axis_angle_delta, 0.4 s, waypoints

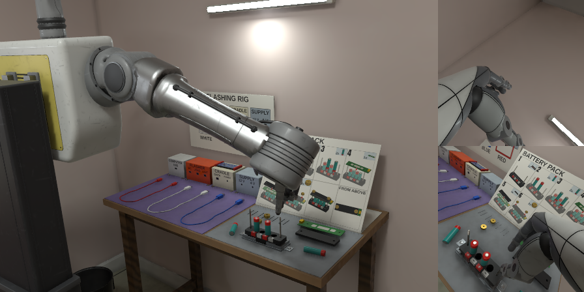R 474 -389 132, -6 22 -97, 98 22 -1, 15, tips 15 29 135, 16 72 135, 7 48 79, -11 43 71. L 514 350 608, 81 -56 17, -47 -80 -36, 104, tips 9 10 133, 25 -112 135, 7 -113 135, -11 -113 131. Base. Camera -581 -920 662, 79 56 -27, 56 -82 -6

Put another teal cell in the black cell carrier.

right position: 0.1 -5.6 -3.6; rotation: -0.96 -0.18 -0.21 28.1; gripper: 1.4; thumb: 0.0 0.0 0.0; index: 0.0 0.0 0.0; middle: 0.0 -0.1 0.2; ring: 0.0 0.0 0.0
left position: 0.1 0.0 0.0; rotation: 0.29 0.14 0.95 0.1
base: 0.0 0.0 0.0
